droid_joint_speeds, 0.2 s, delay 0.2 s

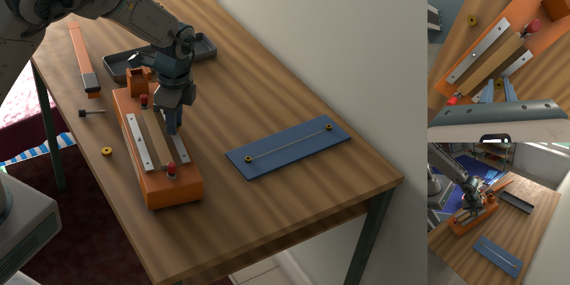R joints 63 29 43 116 -28 45 -106, 451 -224 94, 1 0 -100, 98 22 1, 21. Torso joints 451. Base. Camera -326 -757 909, 64 36 -68, 52 -86 4

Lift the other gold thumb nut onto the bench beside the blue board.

[-0.08, 0.05, -0.08, -0.20, 0.06, 0.13, 0.18, 1.00, -0.001, 0.000, 0.000, 0.00]
